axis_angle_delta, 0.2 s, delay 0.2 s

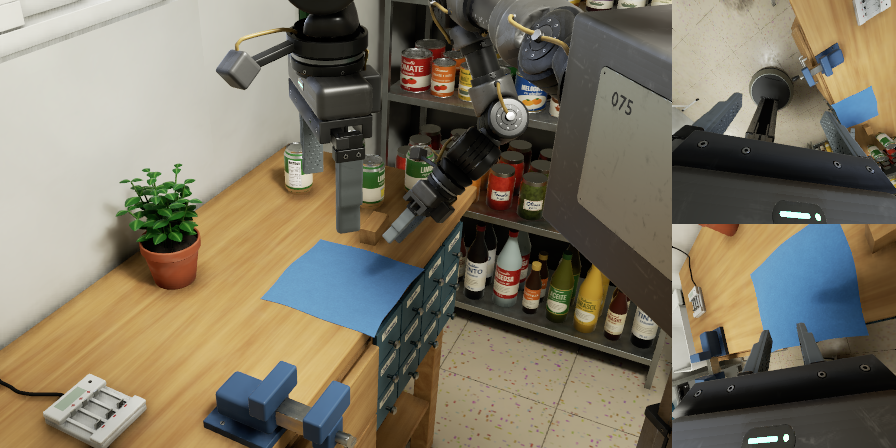R 192 -534 1002, 64 -10 -76, -65 -59 -47, 36. L 453 -57 1392, 0 0 -100, 0 -100 0, 110. Camera 619 530 1723, -24 -82 -52, -96 29 -1

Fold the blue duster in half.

right position: -0.6 0.1 -0.8; rotation: 0.15 -0.78 -0.60 5.7
left position: 0.0 0.1 0.0
